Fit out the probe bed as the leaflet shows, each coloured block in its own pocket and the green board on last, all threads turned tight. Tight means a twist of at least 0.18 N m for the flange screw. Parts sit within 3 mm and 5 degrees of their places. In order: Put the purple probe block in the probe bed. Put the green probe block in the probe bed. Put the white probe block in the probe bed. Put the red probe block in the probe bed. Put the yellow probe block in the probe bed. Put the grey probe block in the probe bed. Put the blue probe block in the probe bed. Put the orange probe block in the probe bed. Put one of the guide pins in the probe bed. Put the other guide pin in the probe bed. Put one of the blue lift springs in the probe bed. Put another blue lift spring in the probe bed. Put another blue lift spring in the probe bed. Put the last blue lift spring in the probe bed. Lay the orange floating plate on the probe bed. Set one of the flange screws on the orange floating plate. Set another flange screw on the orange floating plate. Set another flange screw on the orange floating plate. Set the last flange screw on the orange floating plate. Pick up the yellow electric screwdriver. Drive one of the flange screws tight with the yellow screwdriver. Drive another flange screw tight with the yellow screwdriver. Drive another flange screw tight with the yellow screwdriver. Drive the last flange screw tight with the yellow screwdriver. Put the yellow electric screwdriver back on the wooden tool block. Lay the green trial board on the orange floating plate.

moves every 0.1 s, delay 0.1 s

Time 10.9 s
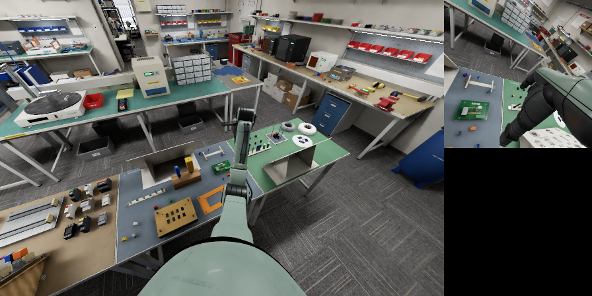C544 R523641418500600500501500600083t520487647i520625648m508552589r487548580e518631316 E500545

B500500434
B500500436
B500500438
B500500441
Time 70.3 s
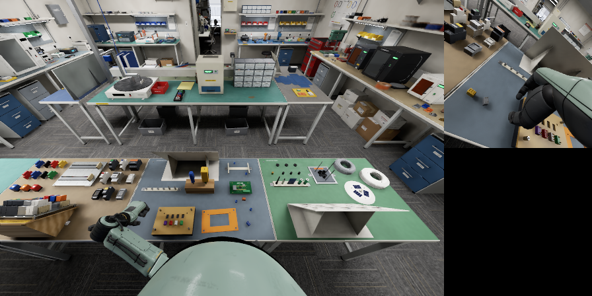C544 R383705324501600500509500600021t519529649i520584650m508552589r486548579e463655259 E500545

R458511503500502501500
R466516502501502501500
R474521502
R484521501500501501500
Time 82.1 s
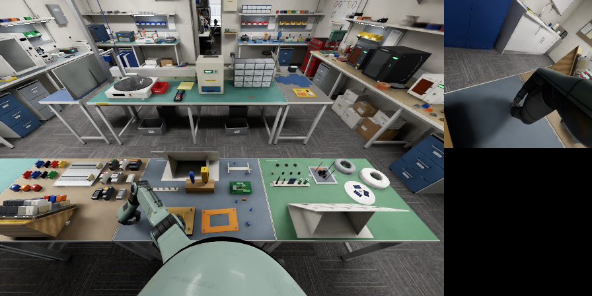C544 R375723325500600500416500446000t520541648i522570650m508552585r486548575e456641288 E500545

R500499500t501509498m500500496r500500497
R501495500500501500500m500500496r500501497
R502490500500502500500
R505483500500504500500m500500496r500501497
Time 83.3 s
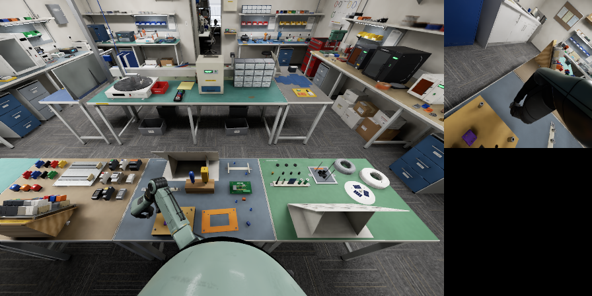C544 R407707329499600500402499480001t519542648i522570650m508554576r486552567e483659270 E500545

R552501505500514500500
R549502504500513500500
R543504503500511499500
R531507503500508499500
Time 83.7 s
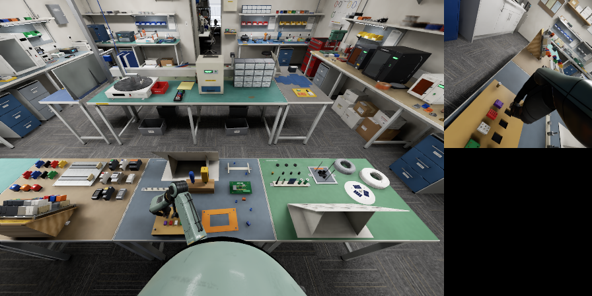C544 R427708330498600501400498498001t519542648i522570650m508554576r486552567e494663260 E500545

R518510502500505499500
R508509501
R502506501
hold
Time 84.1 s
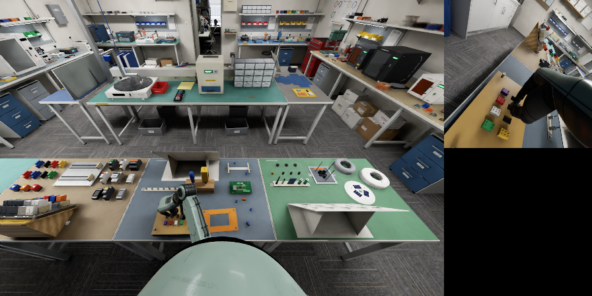C544 R430711331499600500400499501001t519542648i522570650m508554576r486552567e496663257 E500545

hold
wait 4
R501502500499500500500
R501504499499501501500
R500504499
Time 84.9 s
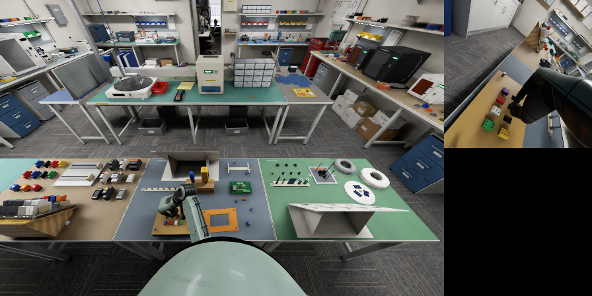C544 R430712331499600500400499501001t519542648i522570650m508554576r486552567e496663257 E500545

R500504500
R500504500
R500504500
hold
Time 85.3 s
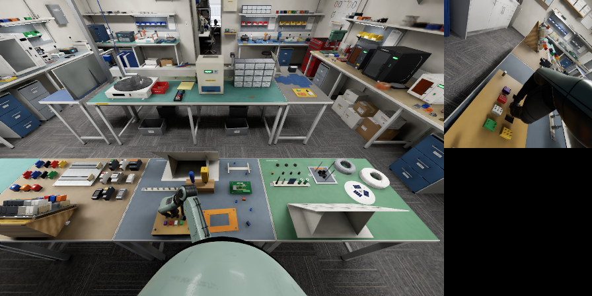C544 R430714331498600500400498502001t520542648i522570650m508554576r486552567e497664257 E500545

hold
hold
Rt501504499i501496499
R500501500t500499500i500499500
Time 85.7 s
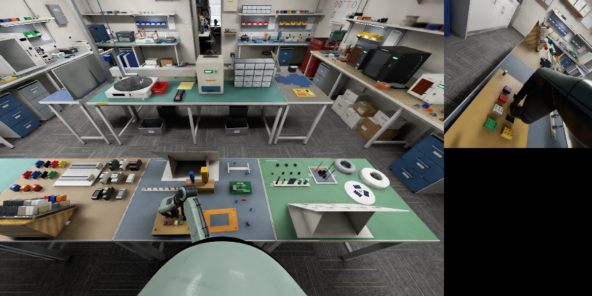C544 R430714331498600500400498502001t520542648i522570650m508554576r486552567e497664257 E500545

Ri500501500
Rt500499500
Rt500499500i500501500
Rt500498500i500501500
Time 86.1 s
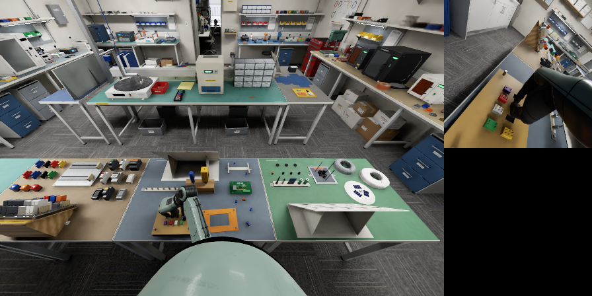C544 R430714331498600500400498502004t519540648i522572650m508554576r486552567e496664257 E500545

Rt500494500i499505500m500500501r500500501
Rt500489500i498510499m500500502r500498505
R500495500t500485500i498512500m500499508r500499506
R502488500t500487500i499511500m500499505r500499506
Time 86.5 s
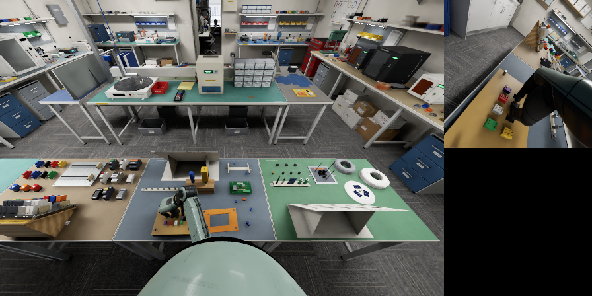C544 R430714330498600500400498502014t519533648i520579650m508554577r486551570e496664257 E500545

R508482499500502500500t500494500m499499508r500499506
R517479499500505500500m499500506r500498505
R532482498500508500500m500500506r500498505
R544487498500510499500
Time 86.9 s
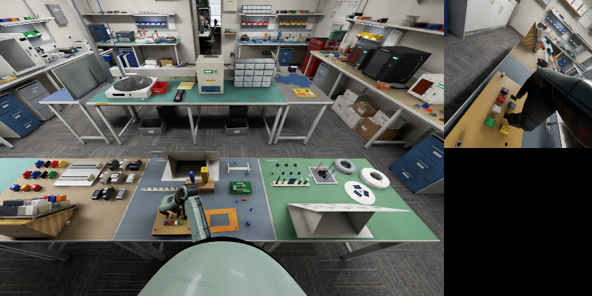C544 R439705330498600500400498509027t519524648i520588650m508553587r486549578e499664253 E500545

R549493498499510499500m500500502
R551497497499511499500
R552499498500511499500
R552500498500511499500
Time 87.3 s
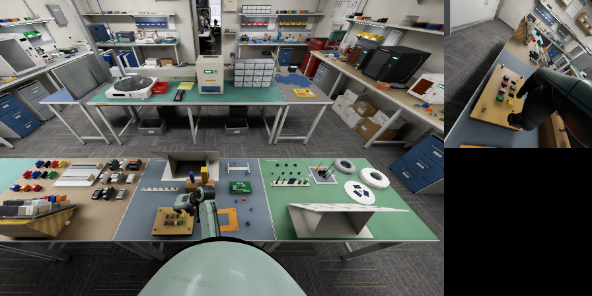C544 R461703329498600500403498525027t519524648i520588650m508552589r486548580e503665243 E500545

R552501497499511499500
R552501497499511498500
R552501498500511498500
R552501498500511498500
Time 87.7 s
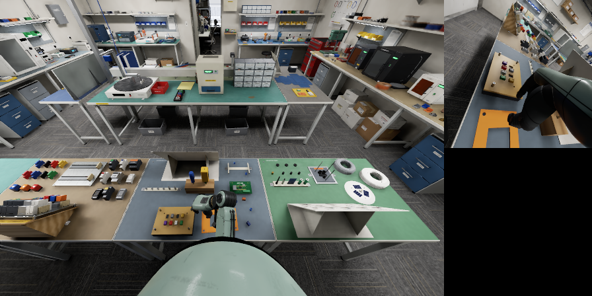C544 R481703329498600500408498540027t519524648i520588650m508552589r486548580e503665237 E500545

R552501498499511498500
R552501498499511498500
R552502498499511498500
R552503498499511498500
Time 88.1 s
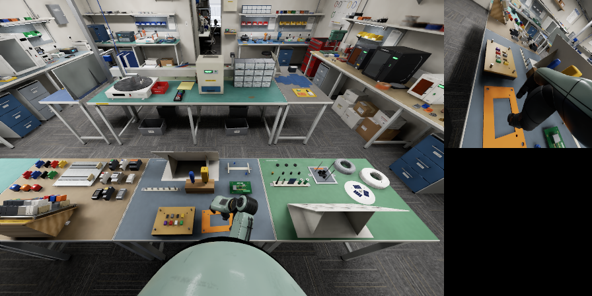C544 R507703327498600500418498557027t519524648i520588650m508552589r486548580e502665238 E500545

R552504498500511498500
R551506498499511499500
R551510498499511499500
R549514498499511498500
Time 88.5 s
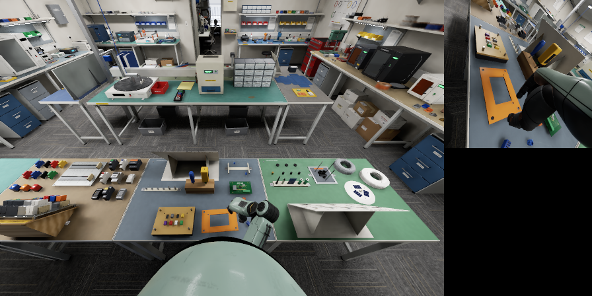C544 R530706327498600500429499570027t519524648i520588650m508552589r486548580e504665242 E500545

R540518498499509498500
R530521499500508498500
R517519500500506499500
R508515500500503499500
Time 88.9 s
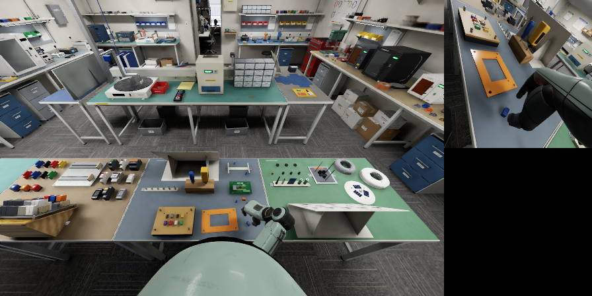C544 R543714326498600500438499578027t519524648i520588650m508552589r486548580e507665245 E500545

R503509500
R500504500
hold
R500501500
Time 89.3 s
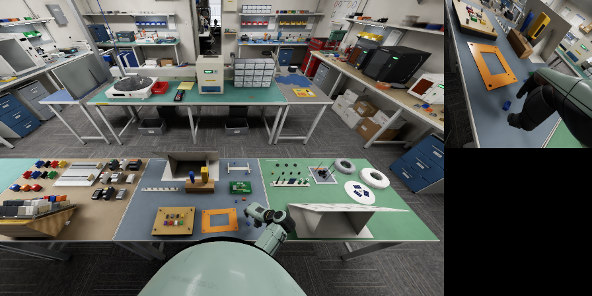C544 R544717326499600500438500579027t519524648i520588650m508552589r486548580e507665245 E500545

hold
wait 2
R497502498t500503500i500497500
R494506497500499499500t500506500i500494500
R493509496t500509500i500491500
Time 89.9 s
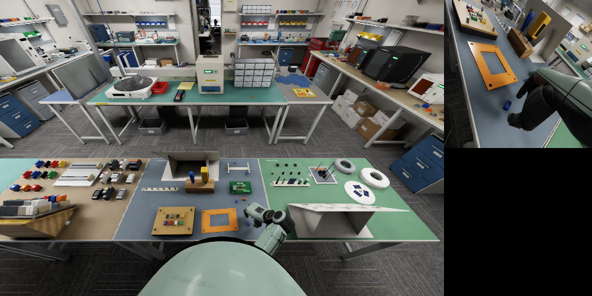C544 R543718325500600500438500578023t519527648i520585650m508552589r486548580e505665244 E500545

R494510497500499500500t500510500i501489500
R497509498t500510500i501490500
R499507500t500501500i500497500
R500504500i500499500
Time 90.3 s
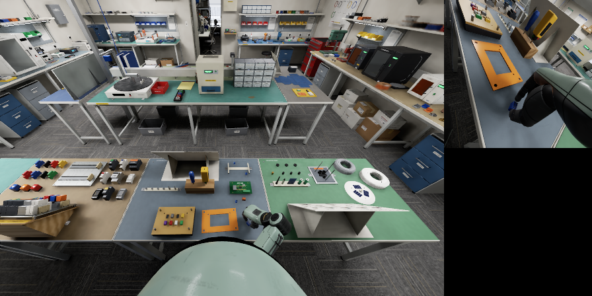C544 R541722324500600500437500578008t519537649i521575650m508552589r486548580e504665242 E500545

Rt500501499i500497499
Rt501506499i501493498m500500498r500500498
Rt501510498i502490497m500500496r500500496
hold
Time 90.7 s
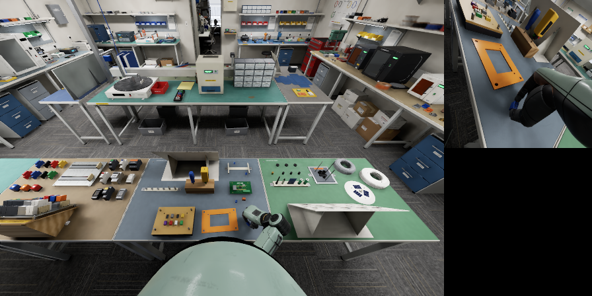C544 R541723324500600500437500578008t520536648i521573650m508553588r486548579e504665242 E500545

R501500499m500500496r500500496
Rm500500496r500500497
R500499500m500500496r500500497
R499495500m500500496r500501497
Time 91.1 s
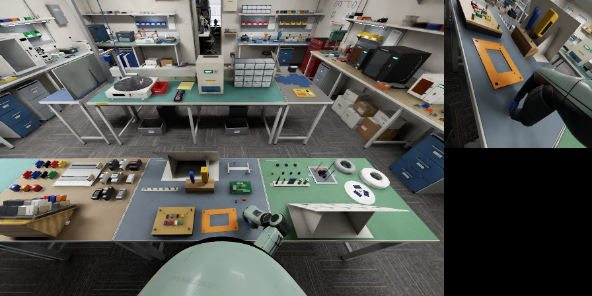C544 R541723324500600500437500578007t520537648i522573649m508553583r486548574e504665242 E500545

R499489500500501500500
R498480501500502500500m500500496r500501497
R496472502500504500500
R490465505500506500500m500501497r500501497
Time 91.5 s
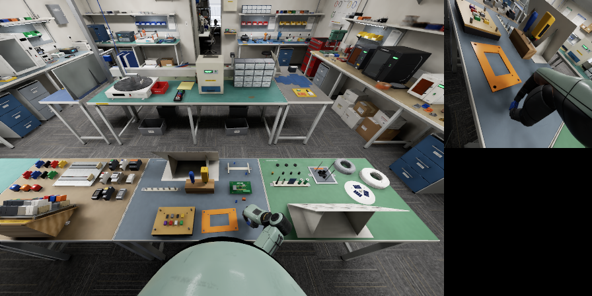C544 R540714325500600500440500580007t520537648i522573649m508553578r486550570e503665242 E500545

R482461508500507500500
R470464513500508501500
R461471517500508501500m500500499r500501499
R457481519500508501500
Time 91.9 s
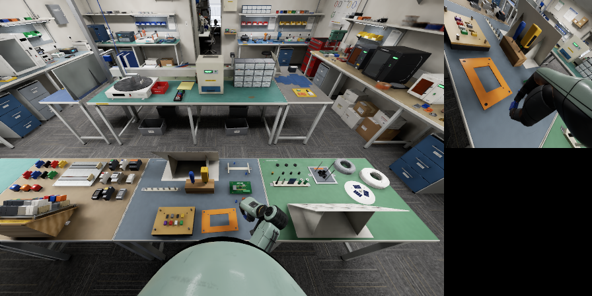C544 R530700329501600500449500586008t520537648i522573649m508554576r486550568e501665238 E500545

R455490520501508501500
R454496519501508501500
R454499517501507501500
R454501514501507500500
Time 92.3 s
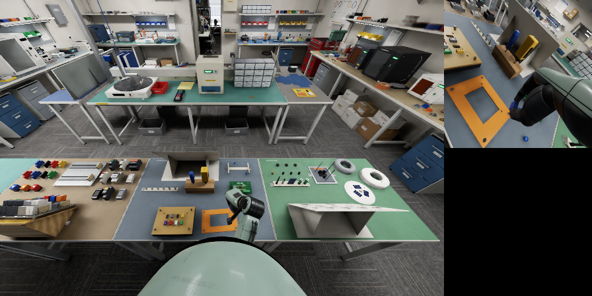C544 R508695338500600499461501592008t520537648i522573649m508554576r486551567e501665234 E500545

R454501511501507500500
R454500508501507501500
R455500504501507501500
R456501501501507501500
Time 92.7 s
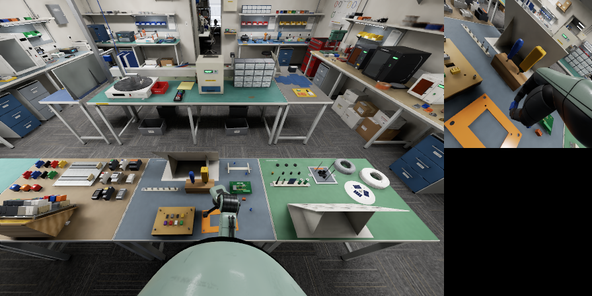C544 R488695341501600500471501596008t520537648i522573649m508554576r486551567e504665232 E500545

R456501498501507501500
R456500494501506501500
R456500492501506501500
R456501490500507501500
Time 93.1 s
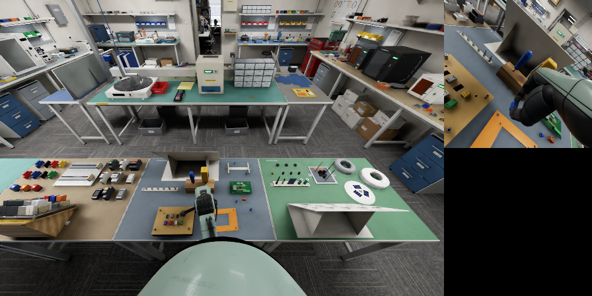C544 R470695340501600501480499598008t520537648i522573649m508554576r486551567e506665233 E500545

R455502489500507501500
R455506488500507501500t502509498
R455512487500507501500
R460519489500507501500
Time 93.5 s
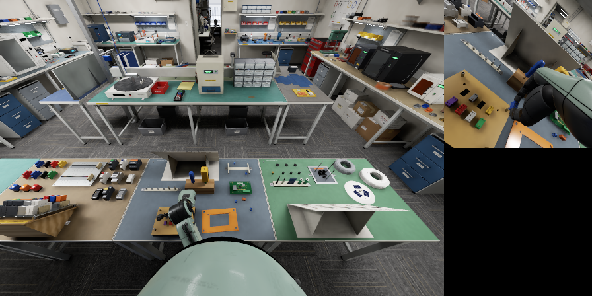C544 R450698334501600501492499600008t520537648i522573649m508554576r486551567e506665238 E500545

R469526492500506501500
R481527495499505501500
R492521498499503501500
R498514499500501500500
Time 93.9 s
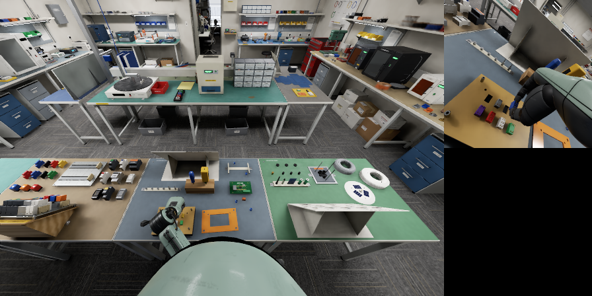C544 R438709331500600501501499600008t520537648i522573649m508554576r486551567e504665241 E500545

R500507499
hold
R501501500
hold
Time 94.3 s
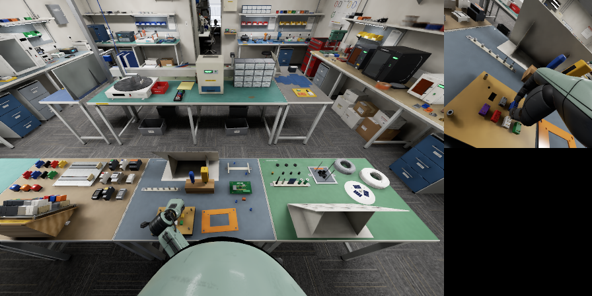C544 R438711331501600501501499600008t520537648i522573649m508554576r486551567e504665241 E500545

R500500500
hold
hold
R500501501499500501500
R500502501498499501500
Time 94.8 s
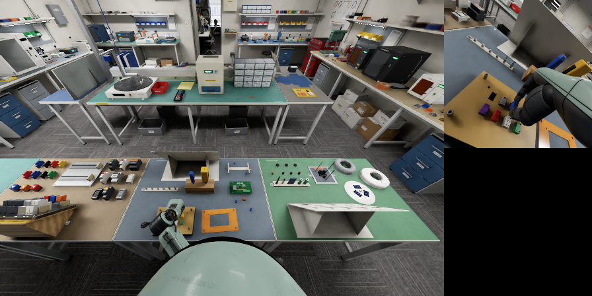C544 R438712331500600500501500600008t520537648i522573649m508554576r486551567e504665241 E500545

R500504501498499500500
R500504500
R500504500
R500504500
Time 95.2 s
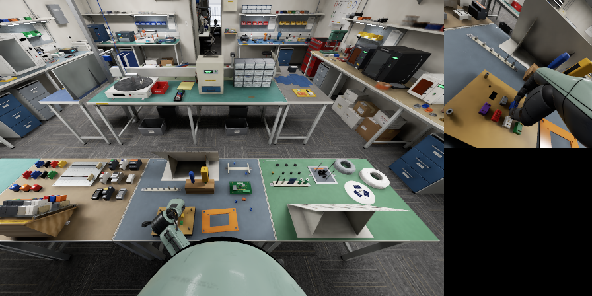C544 R438713331500600499500501600007t520537648i522573649m508554576r486551567e503665241 E500545

hold
hold
Rt501506499i500494499
R500501500t500502500i500498500
